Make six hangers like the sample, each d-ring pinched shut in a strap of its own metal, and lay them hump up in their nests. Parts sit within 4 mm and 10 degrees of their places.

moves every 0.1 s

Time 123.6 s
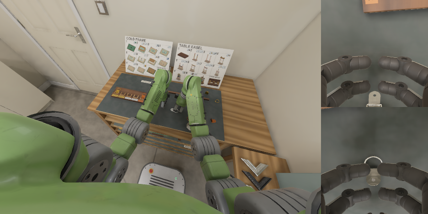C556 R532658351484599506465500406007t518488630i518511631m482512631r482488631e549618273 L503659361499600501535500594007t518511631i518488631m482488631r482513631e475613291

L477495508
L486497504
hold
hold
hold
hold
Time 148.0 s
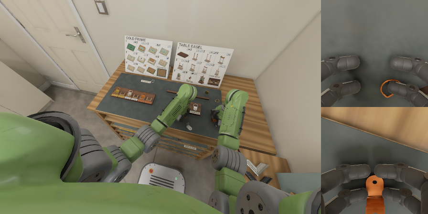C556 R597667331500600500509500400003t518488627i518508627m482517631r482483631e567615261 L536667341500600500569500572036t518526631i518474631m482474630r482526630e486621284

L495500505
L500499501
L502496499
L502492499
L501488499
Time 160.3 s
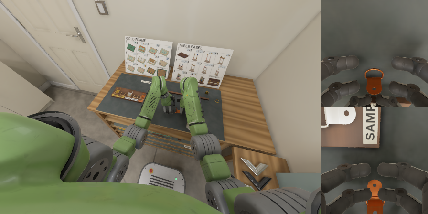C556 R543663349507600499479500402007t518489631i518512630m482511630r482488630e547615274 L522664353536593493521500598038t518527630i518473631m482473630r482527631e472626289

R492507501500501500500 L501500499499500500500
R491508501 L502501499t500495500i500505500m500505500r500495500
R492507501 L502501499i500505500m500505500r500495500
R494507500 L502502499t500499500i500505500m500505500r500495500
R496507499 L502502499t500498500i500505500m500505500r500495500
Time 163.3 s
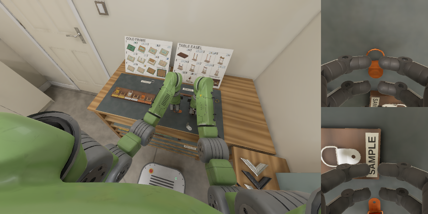C556 R559659346501600500479500402008t518488631i518512630m482513631r482487631e554614271 L529657352517598496521500598008t518512631i518488631m482488631r482512630e480619291

R525496494 L499499500500500500500
R513497496 L499500499
R505499498500500500500
hold
hold
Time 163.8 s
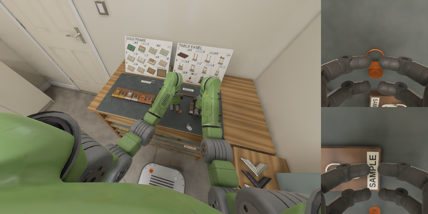C556 R564658344500600500479500402008t518488631i518512630m482512630r482488631e557614269 L529657352517598496521500598008t518512631i518488631m482488631r482512630e480619291

R506498498 L500507500500499500500
R514498498500499500500 L500514500500498500500
R518498497 L500516498
R516498498 L501512497
R509498498 L502511495500500502500
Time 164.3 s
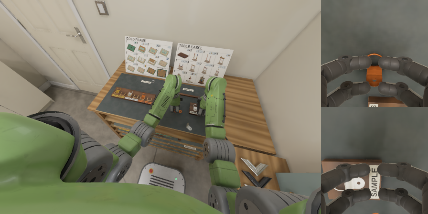C556 R571657344500600501479500402008t518488631i518512630m482512630r482488631e559613270 L530662352518598497520499598008t518512631i518488631m482488629r482513629e480622291

L504511495500500505500m500501502r500499502
L507511495500500507500r500498503
L509511495500501508500m500501504
L508512495501501509500r500498504
L507512496501500510500r500497504
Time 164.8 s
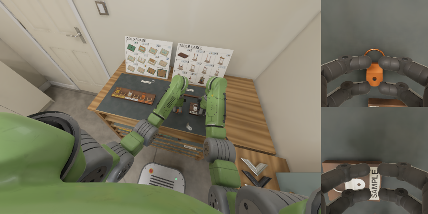C556 R571657344500600500480500402008t518488631i518512630m482512630r482488631e559613270 L533662352508600500520499598008t518512631i518488631m482488629r482513629e484620292

L505513496501500509500m500501504
L503514496500500507500
L501515497500500506500r500498503
L499515497500500507500
L498514498500500506500
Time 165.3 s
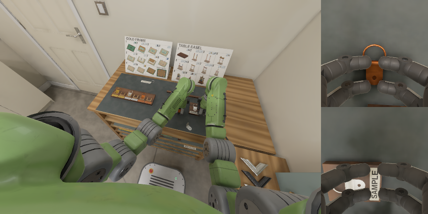C556 R571657344500600500480500402008t518488631i518512630m482512630r482488631e559613270 L535666351498600501520500598008t518512631i518488631m482488632r482512632e488618292

L497513498500500505500
L497510498501500504500m500500501r500499501
L497509497
L497509497500500503500
L497510498500500504500
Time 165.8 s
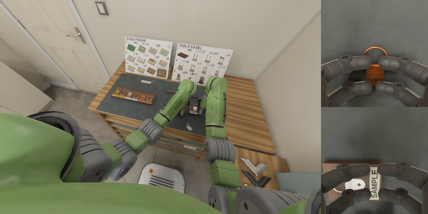C556 R571657344500600500480500402008t518488631i518512630m482512630r482488631e559613270 L535668351494600502520499598008t518512631i518488631m482490630r482509630e490618292

R500500500 L497511498m500498502r500502502
L496513497r500503502
L496514497
L496514497m500497503r500504503
L496514497m500497504r500504504
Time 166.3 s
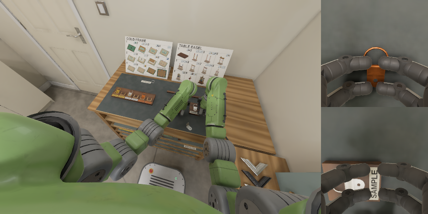C556 R572657344500600500480500402008t518488631i518512630m482512630r482488631e559613271 L535669352493600503520498598007t518512631i518489630m482490628r482510629e490619292

L496513497m500496505
L497507498498500501500r500504505
L497501500t500503500i500495502m500492506r500508505
L496494501499500500500t500509500i500488501m500484505r500515505
L494488501500500499500t500513500i500485500m500476503r500523503
L486484501499500497500t500511500i500489499m500478500r500519500
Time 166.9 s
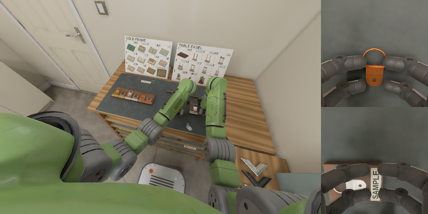C556 R571657344500600500480500402008t518488631i518512630m482512630r482488631e559613269 L534666351494600501520500598025t518520631i518479631m482477633r482523633e489618291

L480481503499500496500m500494498r500505498
L478486503499500496500m500503498r500497498
L482491503m500507498
L490497502500500499500
L497499500r500498499
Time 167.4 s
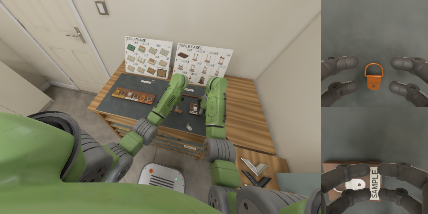C556 R571657344500600500480500402008t518488631i518512630m482512630r482488631e559613269 L526660353500600500520500598037t518526631i518474630m482473631r482527631e484617291

hold
hold
L499505499
L499512499500499500500
L499516499
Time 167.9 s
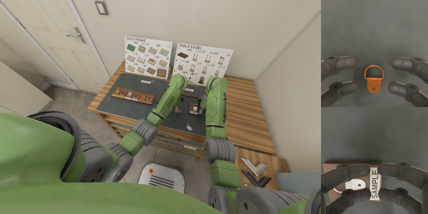C556 R571657344500600500480500402008t518488631i518512630m482512630r482488631e559613269 L526663353500600500519500598037t518526631i518474630m482474630r482526630e483619291

L499515499
L499512499
L499509499t500498500i500502500m500503500r500497500
L499504499t500492500i500508500m500505500r500495500
L499502499t500491500i500510500m500505500
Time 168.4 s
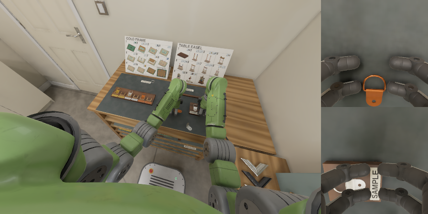C556 R571657344500600500480500402008t518488631i518512630m482512630r482488631e559613269 L526669353500600500519500598032t518524631i518476630m482476630r482524630e483621290

Lt500497500i500505500m500505500r500495500
Lt500499500i500504500m500505500r500495500
L500499499m500500501r500500501
Lt500498500
L500499499t500501500m500502499r500497499
Lt500499498i500504498m500506497r500494497
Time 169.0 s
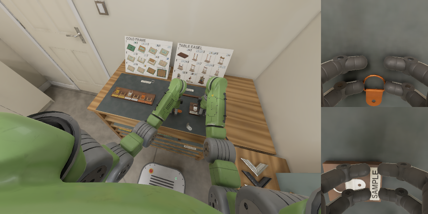C556 R571657344500600500480500402008t518488631i518512630m482512630r482488631e559613269 L526669353500600500519500598020t518519631i518483630m482479631r482521631e483621290

L499498499i500504498m500507497r500493497
L499497499i500504498
Lt500499500i500503499m500508497r500492497
Lt500498499i500503498m500509496r500492496
Li500503499r500491496
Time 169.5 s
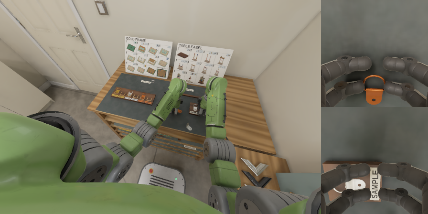C556 R571657344500600500480500402008t518488631i518512630m482512630r482488631e559613269 L526668353500600500519500598012t518517629i518489627m482479631r482521631e483621290

Lt500498499i500503499m500510495r500490495
L500498499
L500490499
L498482500500502500500
L492476506500512500500
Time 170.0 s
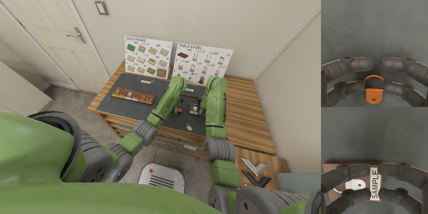C556 R571657344500600500480500402008t518488631i518512630m482512630r482488631e559613269 L525663353500600500521500598008t518515628i518491627m482479631r482521631e483620291

L485476514499523500500i500499500m500510496r500490496
L475483526500533500500r500491496
L466492535500538500500t500501500m500509496
L460497541500542500500
L459498542500543500500
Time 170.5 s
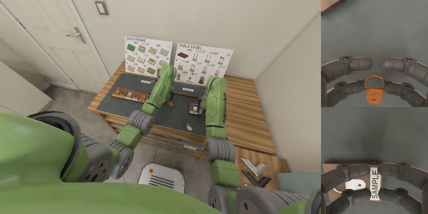C556 R571657344500600500480500402008t518488631i518512630m482512630r482488631e559613269 L510658369500600499575501566010t518516628i518490627m482479631r482521631e479611299

L459499542501544500500
L460499541501543500500
L463499538501540500500t500499500m500510496
L467499533501535500500r500490496
L472499528501530500500
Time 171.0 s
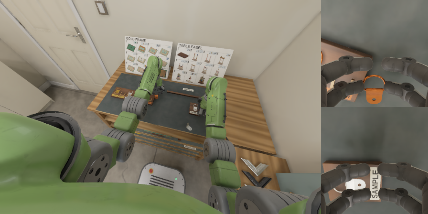C556 R571657343500600500480500402008t518488631i518512630m482512630r482488631e559613269 L492658389500600499600500503009t518515628i518490627m482479631r482521631e473601313

L477498523501525500500
L482498517501519500500
L487499512501514500500m500509496r500491496
L493499506501508500500t500501501
hold
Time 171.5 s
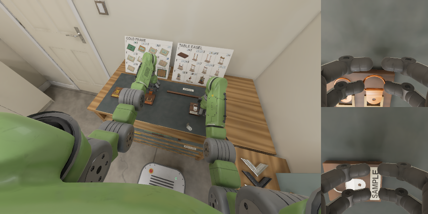C556 R571657343500600500480500402008t518488631i518512630m482512630r482488631e559613269 L485658396500600499597500477009t518515628i518490627m482479631r482521631e470595320

Li500499500r500492496
Li500499501m500508496
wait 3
L501499498
hold
hold
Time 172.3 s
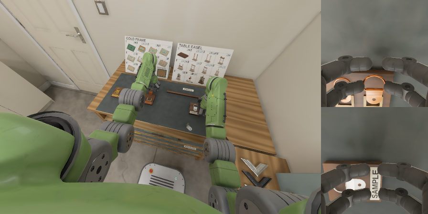C556 R571657343500600500480500402008t518488631i518512630m482512630r482488631e559613269 L485658396500600500597500477011t518516629i518489628m482479631r482521631e470595320

hold
L499505498
L499511497
L499513496
L499511496
L499509495
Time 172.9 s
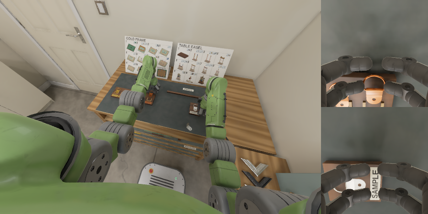C556 R571657343500600500480500402008t518488631i518512630m482512630r482488631e559613269 L485662395500600500597500477011t518516629i518489628m482479631r482521631e470598319

L499506494
L498502492
L498501490
L497500488
L497499488
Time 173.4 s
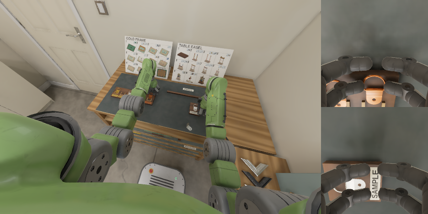C556 R571657343500600500480500402008t518488631i518512630m482512630r482488631e559613269 L484664392500600500597500477011t518516629i518489628m482479631r482521631e469601315

L497499489t500504501i500495501m500504498r500496498
L498500491t500510501i500487502m500496499r500504499
Lt500513503i500482503m500491500r500509500
Lt500510502i500485502m500490500r500510500
Lr500507501
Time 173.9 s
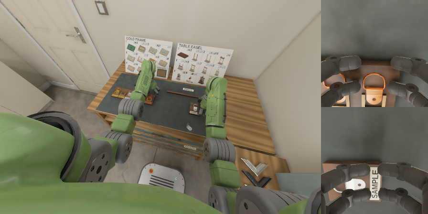C556 R571657344500600500480500402008t518488631i518512630m482512630r482488631e559613269 L483665389500600500597500477039t518528632i518474631m482473631r482527630e468603312

Lm500497500r500503500
hold
Lt500500499
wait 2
R493499493500505500500t500494500i500507500m500506500r500494500
R486499486500511500500t500488500i500512500m500512500r500489500
